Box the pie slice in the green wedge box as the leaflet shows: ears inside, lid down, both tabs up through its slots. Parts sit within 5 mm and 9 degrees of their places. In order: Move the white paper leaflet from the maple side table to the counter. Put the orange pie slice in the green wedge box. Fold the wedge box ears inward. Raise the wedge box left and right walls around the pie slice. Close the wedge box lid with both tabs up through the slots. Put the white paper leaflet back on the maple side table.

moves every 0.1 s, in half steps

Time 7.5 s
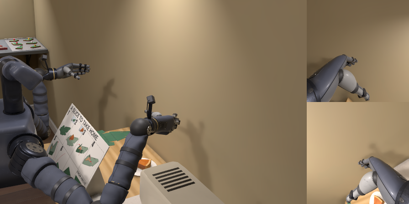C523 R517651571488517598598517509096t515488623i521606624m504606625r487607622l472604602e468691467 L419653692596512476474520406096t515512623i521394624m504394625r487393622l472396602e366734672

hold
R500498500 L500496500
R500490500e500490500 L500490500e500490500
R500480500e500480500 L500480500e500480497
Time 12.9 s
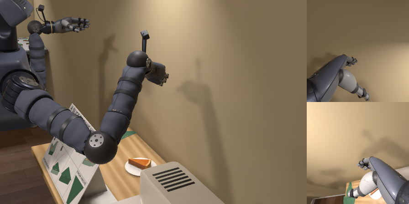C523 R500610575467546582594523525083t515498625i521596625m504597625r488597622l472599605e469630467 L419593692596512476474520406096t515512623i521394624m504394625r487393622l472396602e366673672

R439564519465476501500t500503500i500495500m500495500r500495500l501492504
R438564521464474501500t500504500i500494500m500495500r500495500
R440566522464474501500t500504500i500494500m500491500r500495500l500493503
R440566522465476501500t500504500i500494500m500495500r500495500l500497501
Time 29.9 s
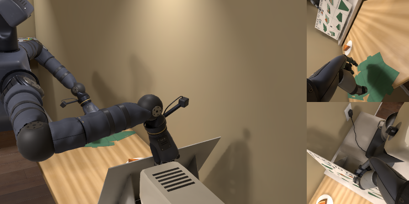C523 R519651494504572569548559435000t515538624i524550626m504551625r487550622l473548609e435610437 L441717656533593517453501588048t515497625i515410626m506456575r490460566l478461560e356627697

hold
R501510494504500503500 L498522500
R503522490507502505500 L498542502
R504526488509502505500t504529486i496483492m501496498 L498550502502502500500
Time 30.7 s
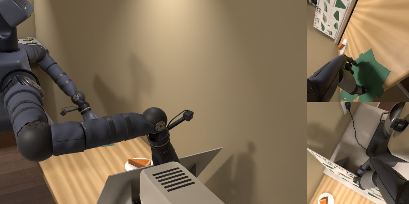C523 R520658492501567574544566439000t515538624i520551626m505551625r488550621l472548609e435610437 L441729656533593517454500589048t515497625i515410626m506456575r490460566l478461560e360633696

R498512498
L501504494i500501500
R500514500t503523490i500489495m500498499r500498499 L500504484500498502500t501495500i500507500m500500498r500500498l501499499
Rt501508498i500496499m500499500r500499500 L500502472500496502500t501489500i501513500m500500497r500500497l501500497
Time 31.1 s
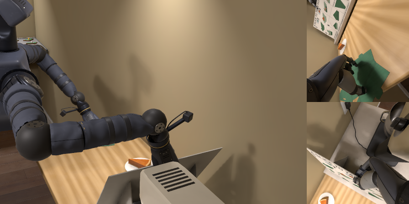C523 R520658492501567574544566440000t515537624i520550625m504550625r488549621l472548609e435610437 L441729655533593518453500588047t514497625i514413625m506456574r490460566l479461559e361633696

Rt500499500i500501500m500501500r500501500l500501500 L498502459t502486500i502512500m500500497l501500497
Rt500499499i499503500m500503500r500503500l500502500 L497504451500496500500t501492500i501505500m500500497r500500497l501500497
Rt499499499i500508501m500504500r500505500l500504500 L496504447500494500500t501499500i500496500m500500497r500500497l501500497
Rt499499499i500508501m500505500r500505500l499505500 L494504445500492500500t501504500i500491501m500500497r500500497
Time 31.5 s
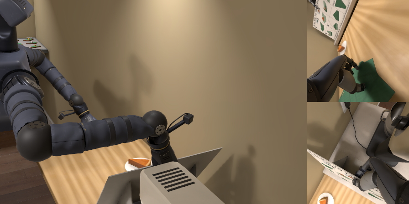C523 R520660491500567574544567440003t516532625i520549625m504552625r488551621l473550609e435610437 L441729648533593519450500587031t514487625i515425625m506456571r490460563l479461556e359640694

Rt499491500i500517501m500513501r500514501l499514501 L496504445500492500500t501506500i500491499m500500497r500500497l500499498
Rt499485499i500516499m500517500r500518501l499518501 L496504441500492502500t501505500i500492500r500499499e487556476
Rt500488500i501516499 L496504443500492502500t502504500i501493500l500499501e486558472
Rt500497500i501510499m500507500r500508500l500509500 L498500447500494500500t503505500i500493501m500500506r500500504l500501504e484556471
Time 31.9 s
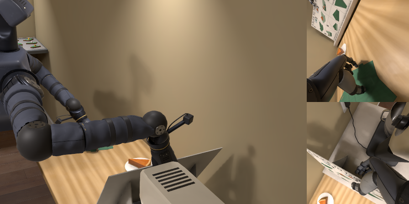C523 R520660491500567574544567440029t515522624i520564626m504567625r488567622l472566610e435610437 L440729636531593520446500584043t512494624i515415625m506456567r490460560l479460554e356651689

R500496498l501506499 L496500455500494498500t504504500e486550472
R506476489t500502500m500502500r500502500l501505499 L497500465i500497500m500500506r500501503e487538478
R511456479t500499500i500502500m500502500r500502500l501504500 L499498478498496500500r500500502l500500502e490526482
R514448476t500499500 L500480488t503499500r500500502e489514490
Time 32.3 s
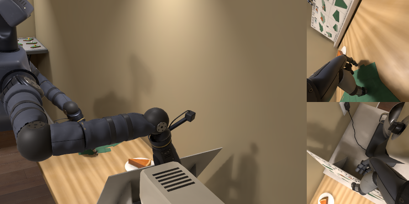C523 R521655489500567574544567440036t515521624i521572625m504572625r488573622l473575609e435610437 L439729627530593522443500582051t515499624i515409626m506457574r491460564l479461558e354659685

R513450478t500497500i500504500m500503500r500503500l500503500 L499462496l500500502e486502498
R508452485i500503500r500503500 L500452500t499498500e486498500
R500456498t500496500i500504500m500504500r500504500l500504500 L500454502e488498500
R489462521t500495500i500504500m500505500r500505500l500505500 L500470502
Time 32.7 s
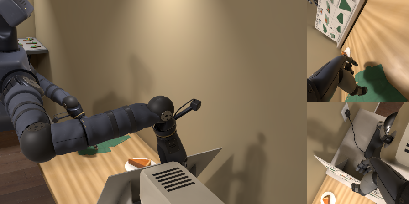C523 R523646486500567574544567440042t515519624i521575625m504575625r488576622l473578609e437611438 L439721626530593521442500582050t516498624i515409626m506457574r491460566l479461560e351659684

R478470539
R470474552t500493500i500507500m500507500r500507500l500507500
R468478554
R479488535
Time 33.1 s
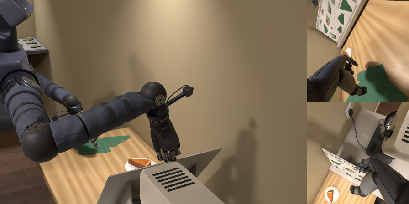C523 R518640494500567574544567440055t514512624i521582625m504582625r488582622l473586609e437611438 L439719626530593521442500582049t515497624i515409626m506457574r491460566l479461560e351659684

R492496513500500500500
hold
L500500498
hold
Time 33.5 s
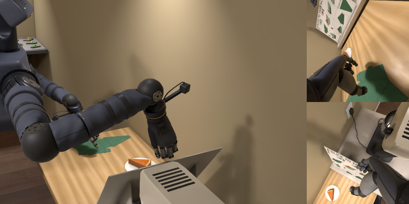C523 R516639497500567574544566439059t514510624i521584625m504584625r488585622l473587609e437611438 L439719626530593521442500582049t515497624i515409626m506457574r491460566l479461560e351659684

Rt501497501i500503501m500502501r500499500
Rt501491501i501510501m500507501r500484495l500495501
Rt500484500i502516500m501514501r501462477l503471495
Rt500482498i502514499m502518499r502460458l507452473
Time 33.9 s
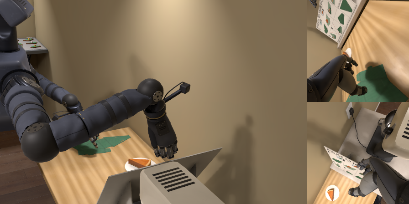C523 R516639497500567574544567439077t515501625i522595626m504592626r487565615l474577610e437611438 L439719626530593521442500582049t515497624i515409626m506457574r491460566l479461560e351659684

Ri502510498m502515499r503475455l506461454
Ri501506499l503484459
Rr500499490l500499480
Rr500500498l500501493
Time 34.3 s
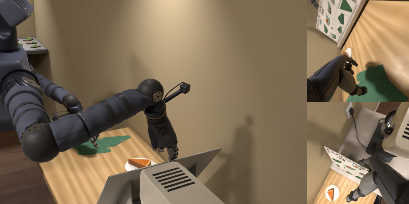C523 R516639497500567574544567439096t515488623i524606624m506606625r490540570l479539563e437611438 L439719626530593521442500582049t515497624i515409626m506457574r491460566l479461560e351659684

R501498504502502500500t500509501i500496501m500496500r500500496l500500496
R502490527516508504500t500517502i500489501m500488500 L495498505498498498500
R502482555531516511500t500515501i500489500 L490498513495496495500e472494500
R498480583546524519500t500505500i500492499m500488500 L485496520491494493500e456490500
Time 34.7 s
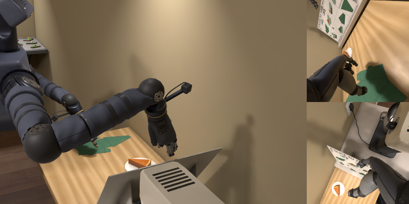C523 R517637501502561579540572443082t515500625i524596627m506598625r490540567l479539559e439612439 L439718627531593521441502581049t515497624i515409626m506457574r491460566l479461560e348659684

R495482602555528526500t500503500i500499499m500495500 L482496526489494490500e447486500
R493494606556528532500i500496500m500495500 L480496527488494488500e445482500
R491506604555526536500t500506500i500498500m500499500r500500499 L478496527488492488500e448480498
R490518598553524540500t500512500i500495501m500497500r500500498l500501499 L480496527488492488500e452478499
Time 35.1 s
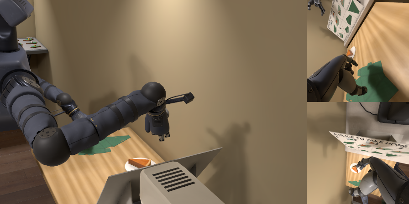C523 R515634526512525596509596474069t515506625i523590625m506590625r490540566l479539559e443616441 L434717632538591514438514577049t515497624i515409626m506457574r491460566l479461560e337655684

R488528595548522543500t500502500i500498500r500500499l500501500 L480496525488492488500e456476500
R486536593546522545500t500496500i500499500m500499500l500500501e520522513 L480498525488492488500e460476498
R483542590546522547500r500500501 L480496525488492488500e462476498
R481546586545522549500 L480496527488492488500e468474499
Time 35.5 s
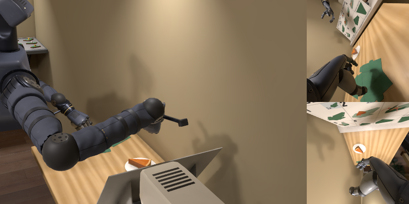C523 R513639546525497597474596510066t515507625i523588626m506588625r490540566l478539560e448621444 L430716637546589508435527571049t515497624i515409626m506457574r491460566l479461560e328649684

R479552586543522551500 L478496527487492490500e473470502
R480552580541524550500 L480498527487492490500
R481554576539526552500 L480498525488492488500
R483556572539530554500 L480498525488492488500
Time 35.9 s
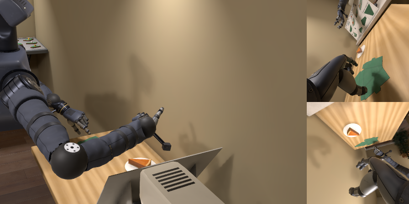C523 R510650563546482587446572543067t515506625i523588626m506588625r490540566l478539560e451631449 L426715643553585503434539564049t515497624i515409626m506457574r491460566l479461560e324642686

R484554570536532556500 L478498525487492490500
R487556565534534558500 L478496527487492490500
R489558559532536559500 L480496525488492488500
R494562554530538561500 L480498525488492488500
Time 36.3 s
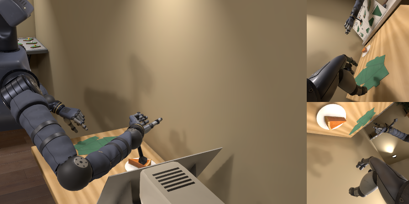C523 R508662576572488568438532572067t515506625i523588626m506588625r490540566l478539560e453646456 L422714648560580498434550556049t515497624i515409626m506457574r491460566l479461560e324635688

R497564550525540562500 L480498525488492488500
R497566546521544564500 L480498525489492490500
R496570542515544565500 L480496525489492490500
R494574540510544568500 L478496525488492488500
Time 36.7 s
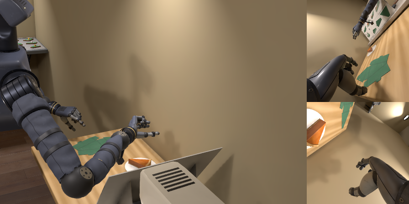C523 R508677585589518542458494591067t515506625i523588626m506588625r490540566l478539560e453660467 L418713654566575495436560548049t515497624i515409626m506457574r491460566l479461560e323632689

R494572540506546570500 L480498525488492488500
R488568539500546571500 L480498523488492488500
R483562536496546572500 L480498525488492488500
R477548535489544573500 L480498525487492490500
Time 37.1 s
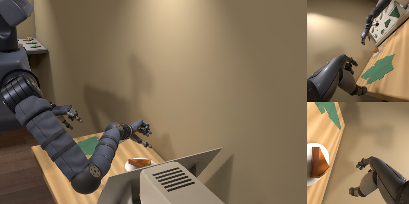C523 R506694592577563513499481598067t515506625i523588626m506588625r490540566l478539560e457668483 L414712659573568492439570538049t515497624i515409626m506457574r491460566l479461560e322632688

R471534534486540571500 L480498523487494490500
R472514526486530553500 L480496523488492488500
R477502517489520535500 L480498523488492488500
R487504508493512523500 L483498520489494490500
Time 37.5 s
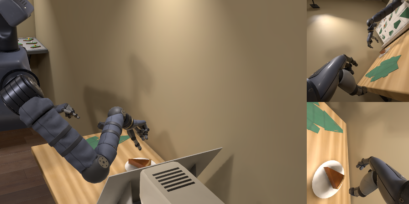C523 R499699597547588492526495596067t515506625i523588626m506588625r490540566l478539560e461669499 L409711664579561490443578527049t515497624i515409626m506457574r491460566l479461560e322633688

R493518505496510516500 L488498512493496493500
R500536500497506510500 L495498505
R506552499 L500500502
R508558497
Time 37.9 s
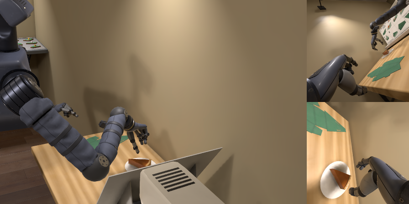C523 R498704597539591487531500595067t515506625i523588626m506588625r490540566l478539560e460671502 L408711666581558490445580524049t515497624i515409626m506457574r491460566l479461560e321634687

R508556497
R505534497
R502512498
hold
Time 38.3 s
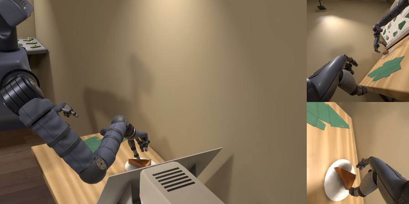C523 R499714597539591487531500595067t515506625i523588626m506588625r490540566l478539560e458673502 L408711666581558490445580524049t515497624i515409626m506457574r491460566l479461560e321634687

hold
R502518498
R505536497
R505540497
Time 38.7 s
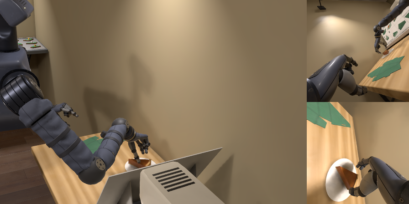C523 R500718597539591487531500595067t515506625i523588626m506588625r490540566l478539560e457674502 L408711666581558490445580524049t515497624i515409626m506457574r491460566l479461560e321634687

R507536497
R506534499
R504530499
R502518498
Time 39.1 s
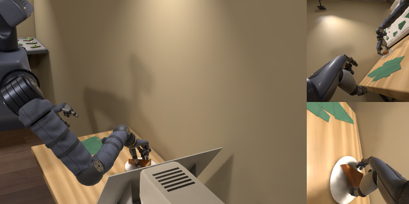C523 R501725596539591487531500595067t515506625i523588626m506588625r490540566l478539560e455675502 L408711666581558490445580524049t515497624i515409626m506457574r491460566l479461560e321634687

hold
hold
Rt500503500i500497500m500496500
Rt500504500i500496500m500495500
Rt500504500i500496500m500495500
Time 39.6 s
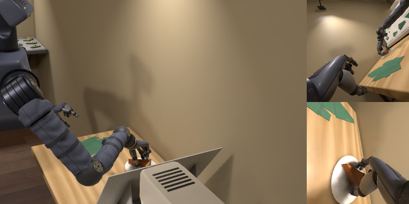C523 R501726596539591487531500595062t515508625i523585626m506585625r490540566l478539560e455676502 L408711666581558490445580524049t515497624i515409626m506457574r491460566l479461560e321634687

Rt500504500i500496500m500495500
Rt500504500i500496500m500495500
Rt500504500i500495500m500495500
Rt500504500i500495500m500495500
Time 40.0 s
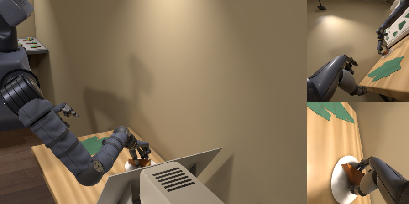C523 R501726596539591487531500595052t515512625i523580626m506579626r490540566l478539560e455676502 L408711666581558490445580524049t515497624i515409626m506457574r491460566l479461560e321634687

Rt500504500i500495500m500495500
Rt500504500i500495500m500495500
Rt500499500i500495500m500499500
Ri500494500
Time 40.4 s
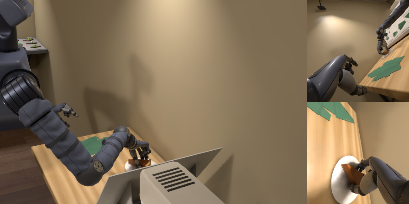C523 R501726596539591487531500595046t515515625i523575626m506576626r490540566l478539560e455676502 L408711666581558490445580524049t515497624i515409626m506457574r491460566l479461560e321634687

Ri500494500
Ri500494500
Rt500502500i500499500m500499500
Rt500507499i500498499m500497499r500501499l500500499
Rt500510499i500497499m500496499r500500497l501500497
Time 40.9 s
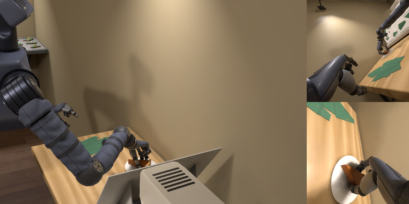C523 R501726596539591487531500595044t515514625i524570626m506575626r490540566l478539560e455676502 L408711666581558490445580524049t515497624i515409626m506457574r491460566l479461560e321634687

hold
Ri499495499m500495499r500500497l501501497
Rr500500497l501500497
Rr500500497l500500498
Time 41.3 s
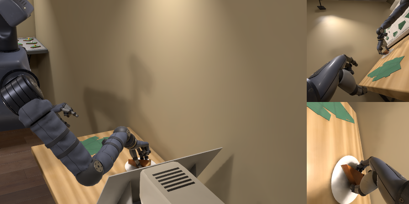C523 R501726596539591487531500595041t515515624i523569625m506573625r490540561l479539555e455676502 L408711666581558490445580524049t515497624i515409626m506457574r491460566l479461560e321634687

Rt501508499r500500497l500500498
R498498500
R498488500
R496476501r500501499l500501499
R482468514500492500500
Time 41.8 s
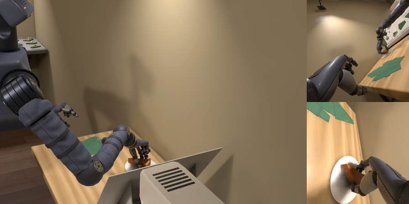C523 R501724596539591487531500595039t515516624i523568625m506573625r491540559l479539554e456675502 L408711666581558490445580524049t515497624i515409626m506457574r491460566l479461560e321634687

R459466528500484500500
R439468542500476500500i500496499r499501499l500501499
R424472552500468500500
R419478555500466500500t500507499i500495499m500496499
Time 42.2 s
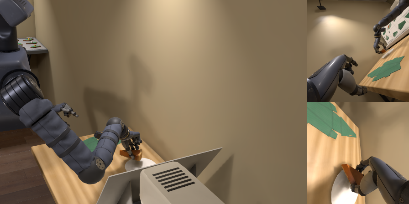C523 R491717603540591493517500598038t515517624i523568625m506573625r490541558l478541553e457675504 L408711666581558490445580524049t515497624i515409626m506457574r491460566l479461560e321634687

R417484555500466500500
R417490557500466502500
R417496557500466502500
R417500557500464500500
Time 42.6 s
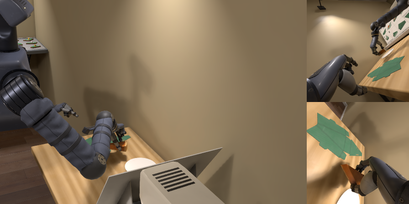C523 R471714617541591504489500599037t515517624i524567625m506572625r490541558l478541552e457675512 L408711666581558490445580524049t515497624i515409626m506457574r491460566l479461560e321634687

R415506554500464500500
R417510555502466500500
R417514555502468502500
R418518553500466502500
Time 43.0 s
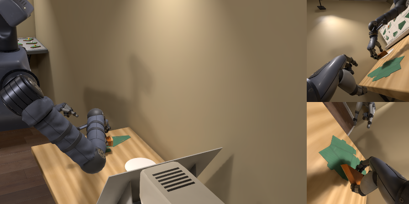C523 R453717629538591515464500593037t515517624i524567625m506572625r490541558l478541552e455676521 L408711666581558490445580524049t515497624i515409626m506457574r491460566l479461560e321634687

R422520551500468500500
R435518543500474500500
R453514530500480502500
R476506515
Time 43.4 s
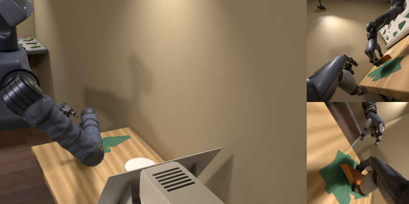C523 R439720638535591521446501584037t515517624i524567625m506572625r490541558l478541552e453676531 L408711666581558490445580524049t515497624i515409626m506457574r491460566l479461560e321634687

R493500503502496500500
hold
hold
R502512502
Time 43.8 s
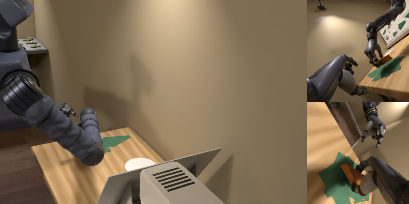C523 R438721639534591523444500583037t515517624i524567625m506572625r490541558l478541552e453676531 L408711666581558490445580524049t515497624i515409626m506457574r491460566l479461560e321634687

R501522506
R501524506
R502522502
R502518500
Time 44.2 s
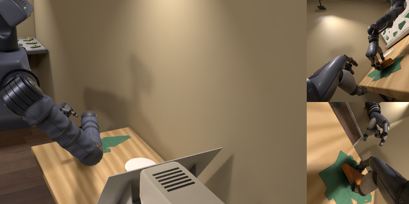C523 R438725640534591523444500583037t515517624i524567625m506571625r490541558l478541552e451676532 L408711666581558490445580524049t515497624i515409626m506457574r491460566l479461560e321634687

R500514500
hold
R500502500t501505500i499497500m500498500r500501499
Rt500502500i500499500m500499500r500501500
Rt500499500i500501500m500501500r500499500
